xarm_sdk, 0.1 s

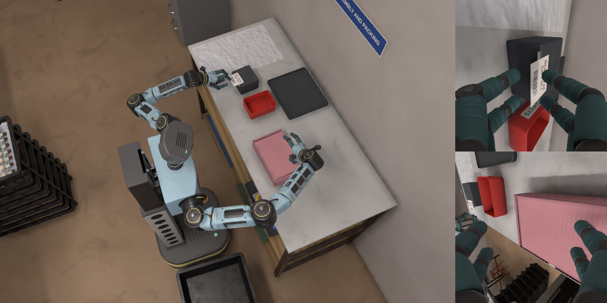R 584 -31 958, -5 70 -71, 5 -71 -71, 99, tips 19 -58 131, 19 58 131, -19 59 131, -19 -57 131. L 435 497 892, 84 10 -53, 53 6 85, 24, tips 18 20 131, 19 -20 131, -19 -20 131, -19 20 131. Base. Camera 90 -712 2519, 12 44 -89, 95 -32 -3
right.set_servo_cartesian([584.4, -31.2, 958.1, -135.1, -0.1, 3.9])
right.set_gripper_position(757)
right.move_thumb(18.8, -58.1, 130.9)
right.move_index(18.6, 57.6, 131.1)
right.move_middle(-18.6, 58.6, 131.0)
right.move_ring(-18.6, -57.3, 131.4)
left.set_servo_cartesian([435.2, 497.2, 891.5, 122.1, -0.1, 96.7])
left.set_gripper_position(181)
left.move_thumb(18.3, 19.9, 130.9)
left.move_index(18.6, -20.1, 131.0)
left.move_middle(-18.6, -20.2, 131.0)
left.move_ring(-18.6, 20.3, 130.8)
base.move(0.0, 0.0, 0.0)

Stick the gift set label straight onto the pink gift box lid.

right.set_servo_cartesian([584.4, -31.1, 958.1, -135.1, -0.1, 3.9])
right.set_gripper_position(759)
right.move_thumb(18.8, -58.2, 131.5)
right.move_index(18.6, 57.8, 131.1)
right.move_middle(-18.6, 57.7, 131.0)
right.move_ring(-18.6, -57.7, 131.3)
left.set_servo_cartesian([447.1, 494.5, 885.9, 122.1, -0.1, 97.2])
left.set_gripper_position(184)
left.move_thumb(18.2, 20.2, 130.8)
left.move_index(18.6, -19.9, 131.0)
left.move_middle(-18.6, -19.4, 130.7)
left.move_ring(-18.6, 20.9, 131.4)
base.move(0.1, -0.1, 0.0)
